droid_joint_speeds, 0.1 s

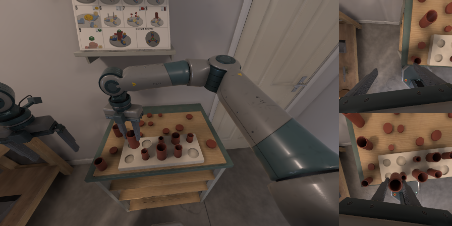R joints 101 1 -90 100 -79 89 -66, 477 125 194, 0 0 -100, -26 -97 0, 46. L joints 114 77 -104 127 -81 94 -119, 434 419 185, 1 0 -100, 19 -98 0, 128. Torso joints 720. Base. Camera 140 -5 596, 77 -8 -64, -10 -99 0

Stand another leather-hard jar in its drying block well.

[-0.25, -0.27, -0.21, -0.12, -0.27, -0.18, 0.13, 0.67, 0.00, -0.01, 0.00, 0.00, 0.00, 0.00, 0.01, 0.00, 0.001, 0.000, 0.000, 0.00]
